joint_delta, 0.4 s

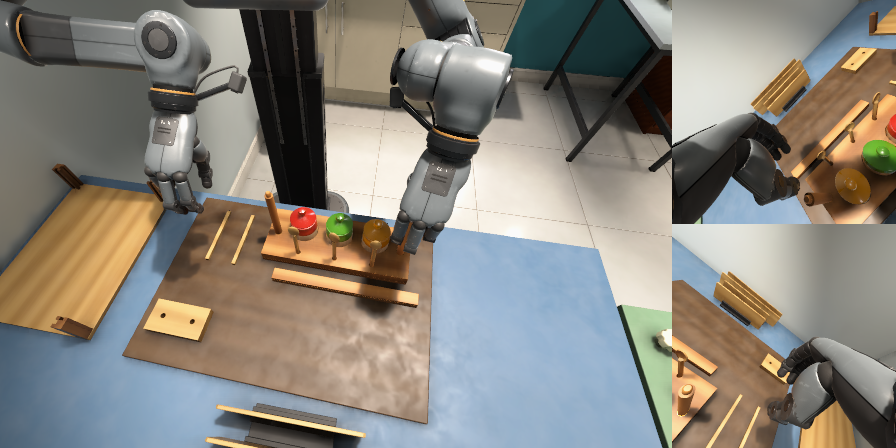R joints 49 52 -78 134 20 -93 100, 453 -65 209, 0 -1 -100, 99 -15 0, 37, tips 17 20 124, 26 73 125, 6 73 124, -13 40 66. L joints 2 39 -5 123 40 -85 7, 499 290 206, -14 4 -99, -94 32 14, 35, tips 17 -21 123, 26 -73 124, 6 -73 125, -13 -40 66. Torso joints 814. Base. Camera 785 184 631, -55 -2 -83, -4 100 0

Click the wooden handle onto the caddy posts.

R479518501485492519511499t500500500i500500500m500500500r500501500 L589424352387360531626501t500500500i500500500m500500500r500499500
